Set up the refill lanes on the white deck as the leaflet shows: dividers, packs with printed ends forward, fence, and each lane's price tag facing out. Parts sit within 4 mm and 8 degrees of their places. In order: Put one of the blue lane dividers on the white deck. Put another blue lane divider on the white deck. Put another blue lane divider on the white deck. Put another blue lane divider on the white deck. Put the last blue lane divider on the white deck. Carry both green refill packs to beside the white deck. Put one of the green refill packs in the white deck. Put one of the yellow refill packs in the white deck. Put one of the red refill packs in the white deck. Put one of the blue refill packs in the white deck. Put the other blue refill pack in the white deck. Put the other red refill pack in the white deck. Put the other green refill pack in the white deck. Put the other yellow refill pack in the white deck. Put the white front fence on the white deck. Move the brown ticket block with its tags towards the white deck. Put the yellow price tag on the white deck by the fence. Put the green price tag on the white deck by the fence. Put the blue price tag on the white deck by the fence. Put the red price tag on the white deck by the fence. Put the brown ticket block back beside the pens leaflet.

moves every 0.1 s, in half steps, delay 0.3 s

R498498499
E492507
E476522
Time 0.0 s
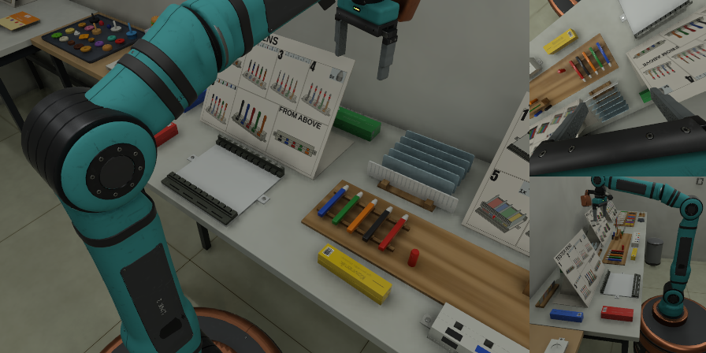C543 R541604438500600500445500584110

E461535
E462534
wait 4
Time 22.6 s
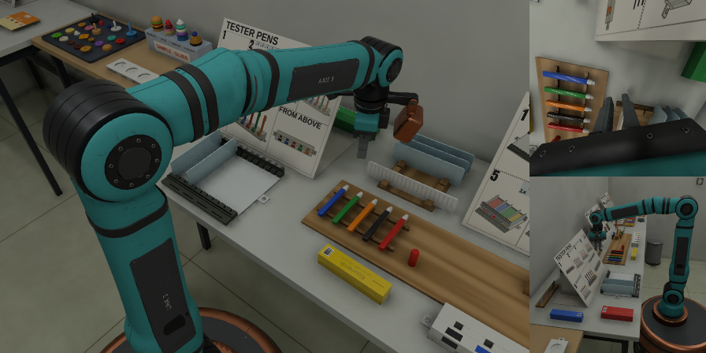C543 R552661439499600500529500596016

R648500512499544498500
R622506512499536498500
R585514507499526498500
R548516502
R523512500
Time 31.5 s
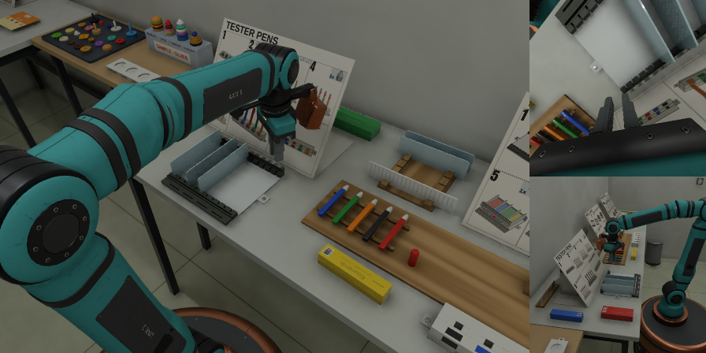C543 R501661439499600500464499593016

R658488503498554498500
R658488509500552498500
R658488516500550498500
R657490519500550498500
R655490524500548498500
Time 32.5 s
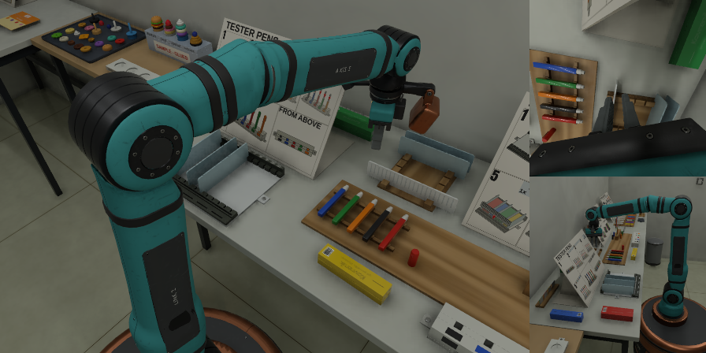C543 R560657442499600500532500595016

R628508521499542498500
R603526516500534500500
R568544512
R539548506
R517536502
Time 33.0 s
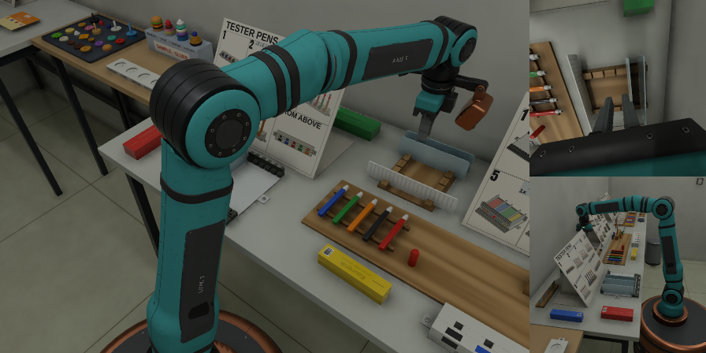C543 R587657447500600500558500581016

hold
hold
hold
hold
hold
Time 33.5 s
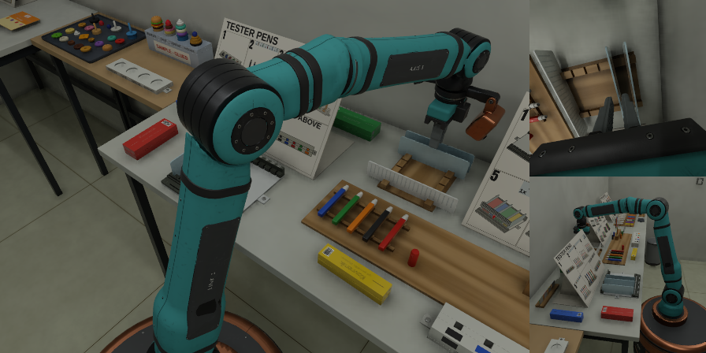C543 R594664448500600500564500577016

R499514498
R500530500
R500544500
R500548500
R497534500
R497518500499500498484
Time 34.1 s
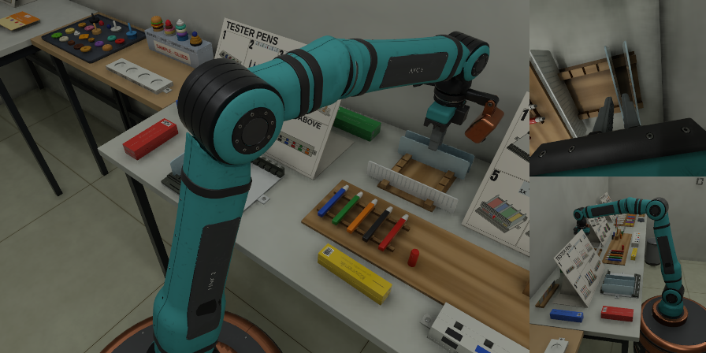C543 R594667448500600500564500577016

hold
R499500498
hold
R499496498
R497472497
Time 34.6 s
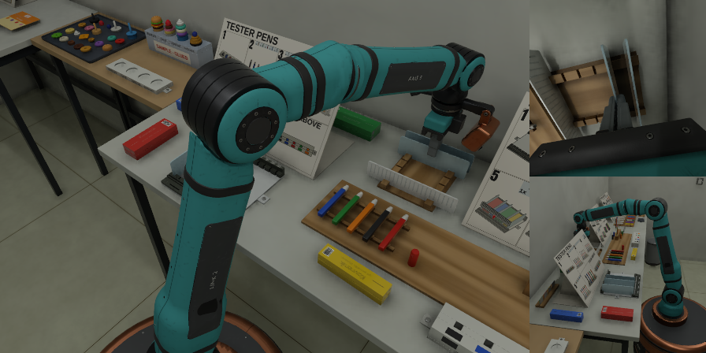C543 R594672449500600500564500577002

R493444498
R475416492
R452404485502496499500
R418422476500478500500
R389448469501460502500
R368476464500448500500
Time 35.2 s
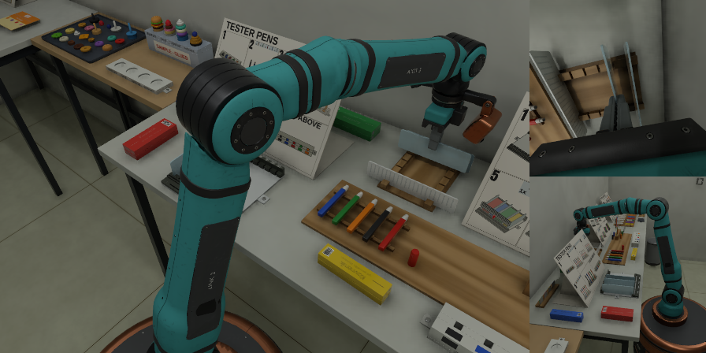C543 R593665448500600499564500577002

R353494461501446502500
R347500458500448500500
R344504457500448500500
R343504457500450500500
R344506458501448502500
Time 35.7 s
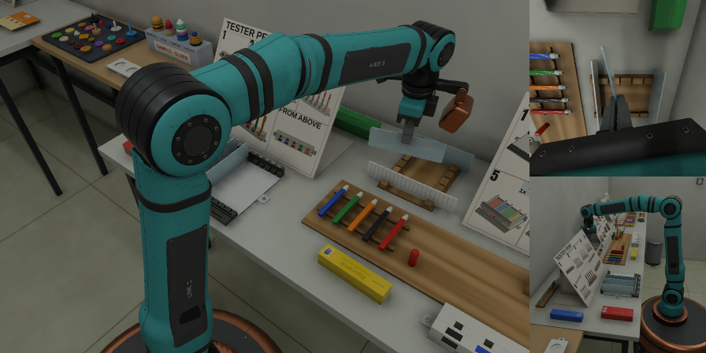C543 R572657442501600500542500591002

R343506461501448502500
R342506466500446502500
R341506474500442500500
R341506479500440500500
R340506487500436502500
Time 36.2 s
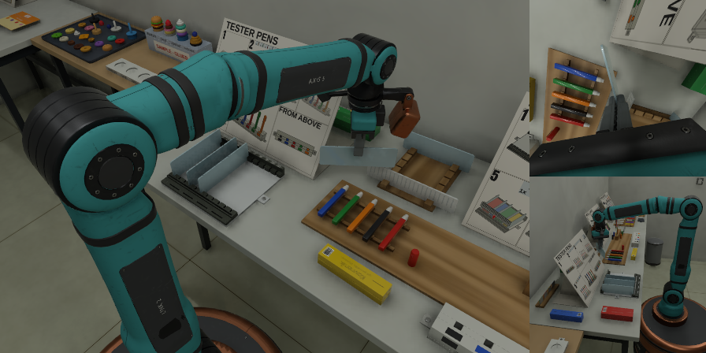C543 R542658435501600500509500600002

R340506492500434502500
R341508501500432502500
R341508506499430502500
R340508511499430502500
R344508511501430503500
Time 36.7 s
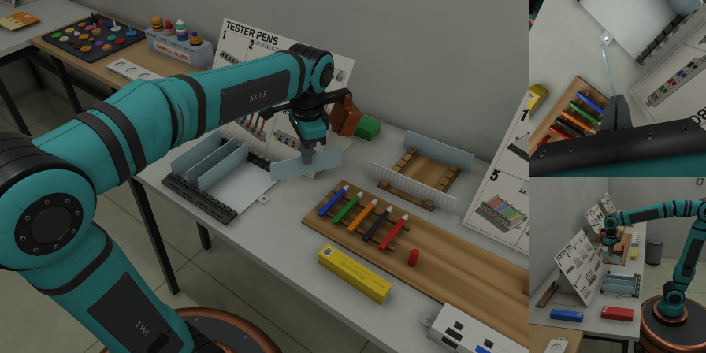C543 R513660432501600500469501595002

R366512510501438503500
R392518508500448503500
R428530506500466503500
R456540504
R477534502
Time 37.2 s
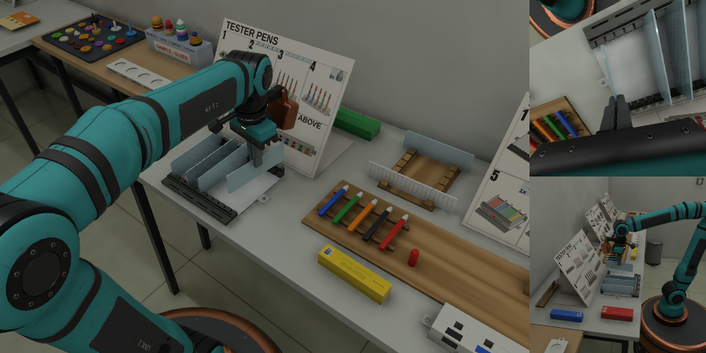C543 R484662434501600500431501573002

hold
hold
hold
hold
hold
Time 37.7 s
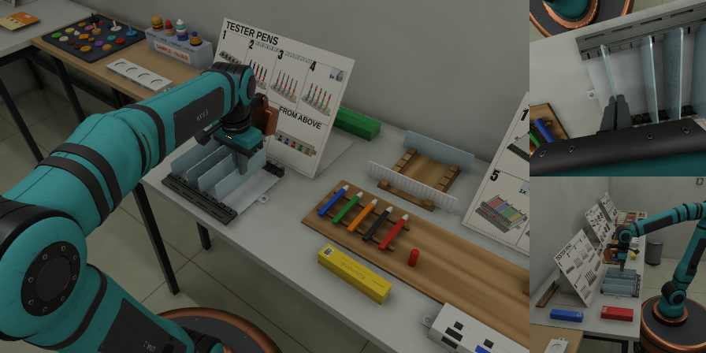C543 R477668435500600500424500565002

R501502502
R501506504
R501508504
R497506505
hold
R493504504
R494506502
R499510498
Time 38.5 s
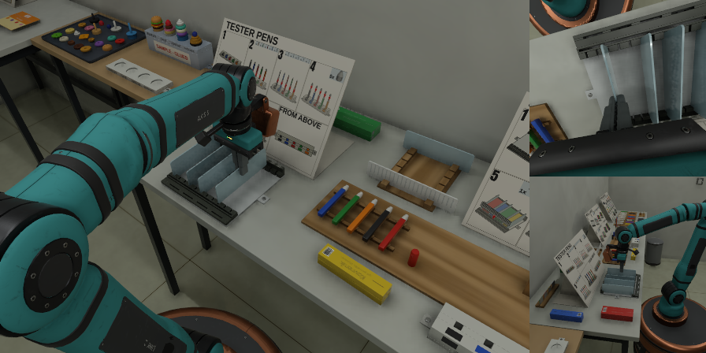C543 R477669435500600500424500565002

R500510497
R500512497
R500512497
R499508498502500499500
R499504498
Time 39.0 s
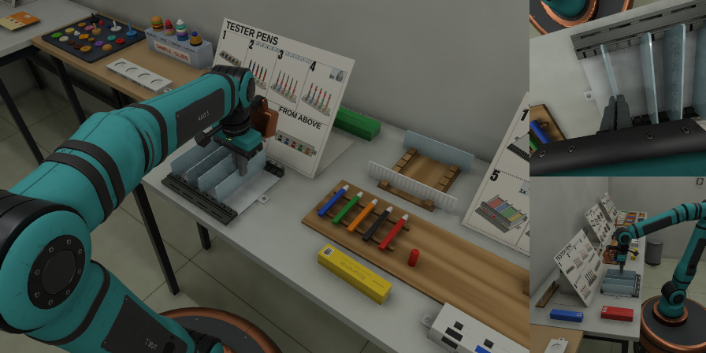C543 R477670436500600499424500565002

hold
hold
R499502498500500500514
hold
hold
R499498498502500499500
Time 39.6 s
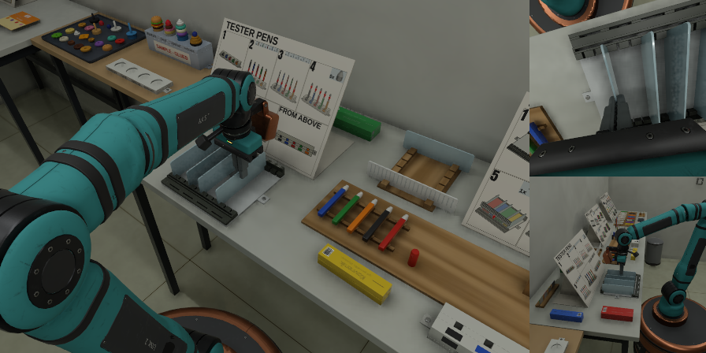C543 R477672435500600500424500565002

R499494498
R499476498
R502454499
R517448499500506500500
R537454497500516500500
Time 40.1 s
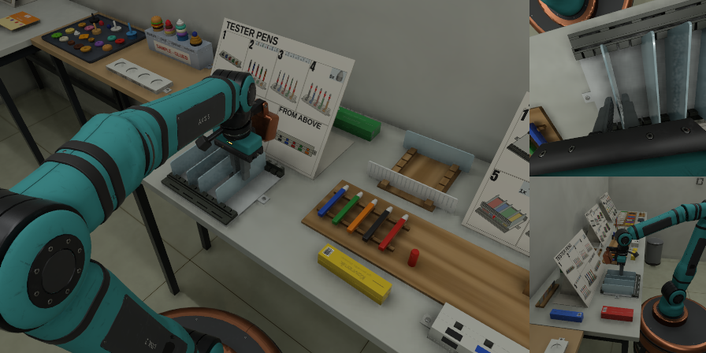C543 R477672435500600500424500565016

R573470496500532500500
R605482495500548500500
R635488493500560500500
R648492493500566500500
R657494494498568499500
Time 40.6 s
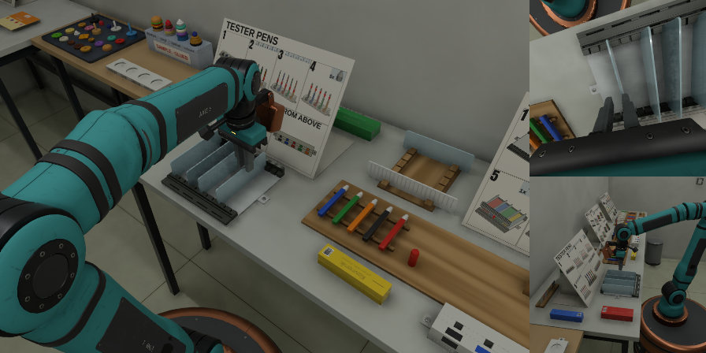C543 R481665435500600500428500569016

R658494496498568499500
R660494501499566497500
R660494507499564497500
R659494514499560497500
R658496519499560498500
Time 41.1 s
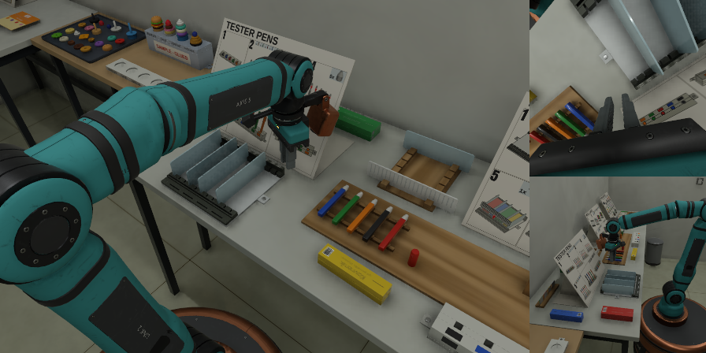C543 R508664435499600500461499592016

R658496526500556498500
R656496530500554498500
R656496536500552498500
R655496539500550498500
R653496543500550498500
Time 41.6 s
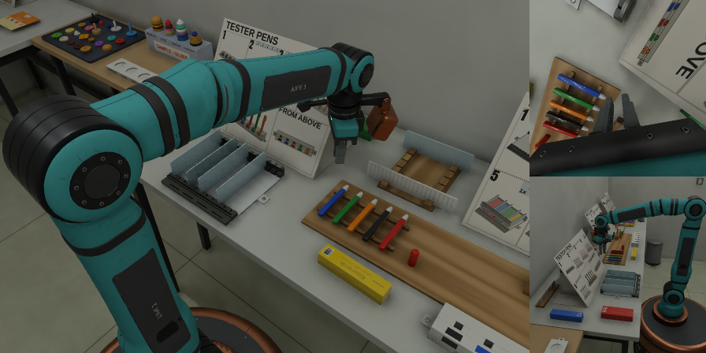C543 R538663437499600500500500600016

R652496544500548498500
R651494544499548498500
R650496543499548498500
R648494543499548498500
R637496539500544500500
